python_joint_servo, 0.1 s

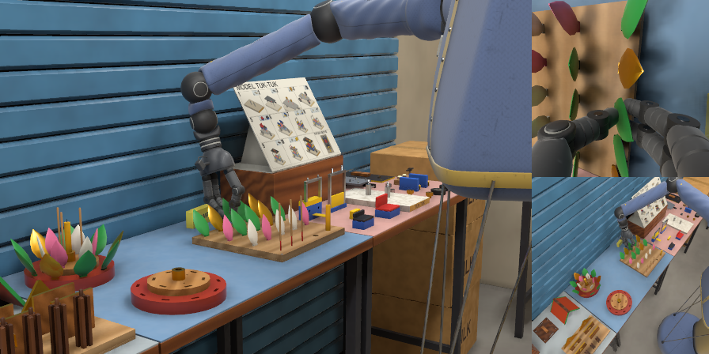R joints 92 56 -117 85 -76 19 143, 686 -513 44, -30 15 -94, 85 -41 -33, 1, tips 0 -12 176, 15 11 178, -15 11 177. Torso joints 811. Base. Camera 274 1370 503, 16 -97 -19, -99 -16 -1
arm.servo_j([1.603, 0.974, -2.041, 1.478, -1.324, 0.330, 2.493])
arm.gripper.move(0.001)
arm.move_thumb(0.000, -0.012, 0.176)
arm.move_index(0.015, 0.011, 0.178)
arm.move_middle(-0.015, 0.011, 0.177)
torso.move(0.811)
base.move(0.000, 0.000, 0.000)

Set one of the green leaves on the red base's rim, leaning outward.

arm.servo_j([1.620, 0.979, -2.033, 1.491, -1.347, 0.332, 2.498])
arm.gripper.move(0.000)
arm.move_thumb(0.000, 0.000, 0.170)
arm.move_index(0.015, 0.002, 0.174)
arm.move_middle(-0.015, 0.002, 0.174)
